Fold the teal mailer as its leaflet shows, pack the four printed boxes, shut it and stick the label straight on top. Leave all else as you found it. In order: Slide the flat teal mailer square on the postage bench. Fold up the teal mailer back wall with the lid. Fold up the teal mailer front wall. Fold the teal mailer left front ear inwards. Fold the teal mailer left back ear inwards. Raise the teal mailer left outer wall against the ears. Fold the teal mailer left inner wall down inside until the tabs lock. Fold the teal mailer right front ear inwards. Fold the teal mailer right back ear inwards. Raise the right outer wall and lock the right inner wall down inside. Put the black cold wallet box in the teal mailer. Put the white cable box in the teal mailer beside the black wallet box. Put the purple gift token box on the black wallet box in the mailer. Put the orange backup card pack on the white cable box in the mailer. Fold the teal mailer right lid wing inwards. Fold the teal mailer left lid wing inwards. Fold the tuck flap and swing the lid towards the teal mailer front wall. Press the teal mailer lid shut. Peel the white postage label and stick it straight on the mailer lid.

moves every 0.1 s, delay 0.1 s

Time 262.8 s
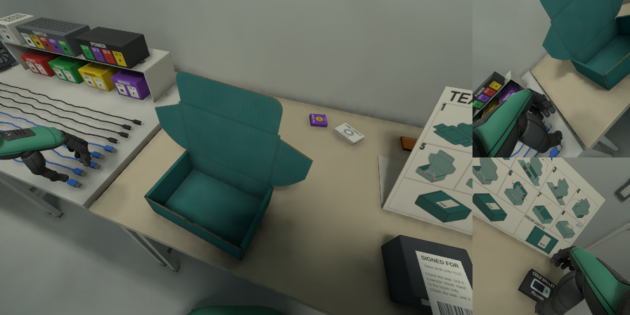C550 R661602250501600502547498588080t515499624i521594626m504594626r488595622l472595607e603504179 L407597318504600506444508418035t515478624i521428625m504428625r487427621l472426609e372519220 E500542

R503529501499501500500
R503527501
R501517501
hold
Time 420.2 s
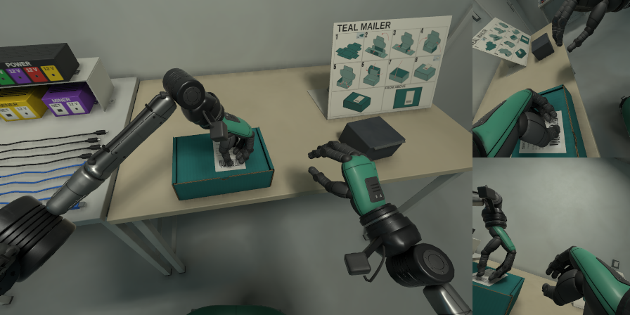C550 R540589316457552573501419558017t515531624i520562625m504563625r487563622l472565610e593585190 L498603329494599489412489454013t515467624i521439625m504439625r488439621l473437610e419582274 E500542

L500507500
L499505499
L498498499
L497491502i500499501m500498502
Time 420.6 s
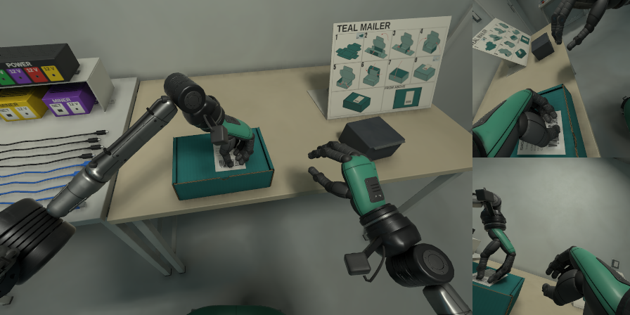C550 R540589316457552573501419558017t515531624i520562625m504563625r487563622l472565610e593586190 L498603329494599489412489454012t515467624i521440625m504440625r488439621l473437610e419582274 E500542

L495489517
L494493529
L495501523m500500499
L498507509
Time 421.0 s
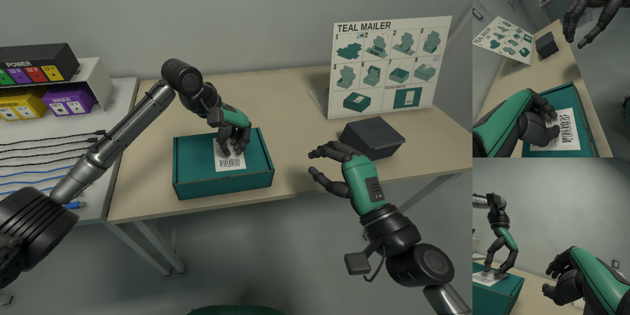C550 R540589316457552573501419558017t515531624i520562625m504563625r487563622l472565610e593585189 L496601337494599488412489454013t515467624i521439626m504439626r488439621l473437610e421578278 E500542

L499511501
L500511499
L499508499m500500501
L499506499i500499500
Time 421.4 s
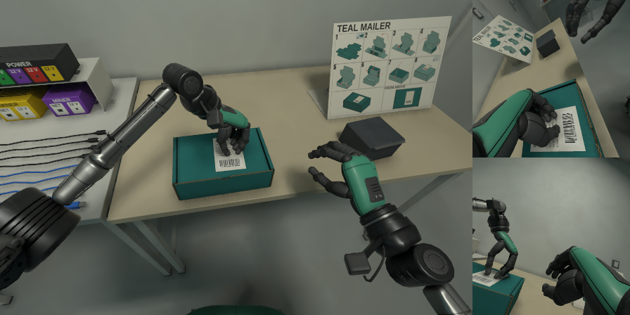C550 R540589316457552573501419558017t515531624i520562625m504563625r487563622l472565610e593586190 L497604338494599489412490454012t515467624i521441625m504440624r488439621l473437610e421579278 E500542

L498499499
L498492502i500498500
L497490517m500498501
L497493530m500499500
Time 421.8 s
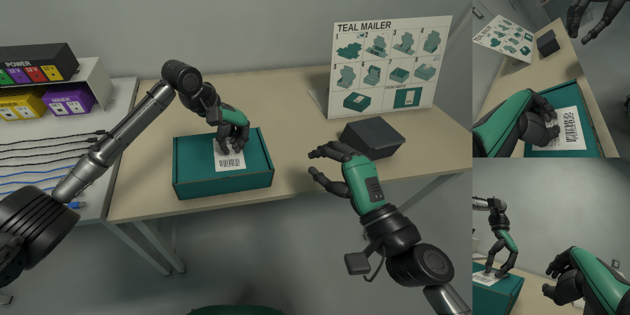C550 R540589316457552573501419558017t515531624i520562625m504563625r487563622l472565610e593585190 L496601341494599489412489454013t515467624i521439625m504439626r488439621l473437610e422577279 E500542

L498501523
L500507509m500501500
L499511501
L500511499
